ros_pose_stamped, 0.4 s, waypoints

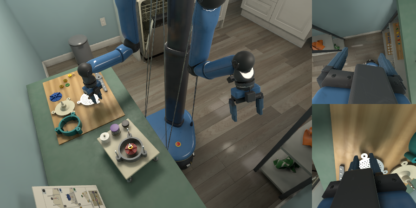R 382 -277 51, 0 0 -100, 99 -12 0, 33. L 254 497 267, 24 40 -88, 66 -73 -15, 94. Base. Camera 838 447 930, -52 -35 -78, -52 86 -4
right_pose: {position: {x: 0.3816, y: -0.2775, z: 0.0510}, orientation: {x: -0.750, y: -0.662, z: -0.002, w: 0.000}}
right_gripper: {position: 0.0327}
left_pose: {position: {x: 0.2540, y: 0.4967, z: 0.2669}, orientation: {x: -0.912, y: -0.333, z: -0.189, w: 0.150}}
left_gripper: {position: 0.0940}
base: {forward: 0.0000, left: 0.0000, turn_left: 0.000}

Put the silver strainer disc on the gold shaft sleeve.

right_pose: {position: {x: 0.3816, y: -0.2775, z: 0.0270}, orientation: {x: -0.752, y: -0.659, z: 0.001, w: 0.002}}
left_pose: {position: {x: 0.2540, y: 0.4966, z: 0.2673}, orientation: {x: -0.912, y: -0.333, z: -0.189, w: 0.150}}
base: {forward: 0.0002, left: 0.0001, turn_left: 0.001}
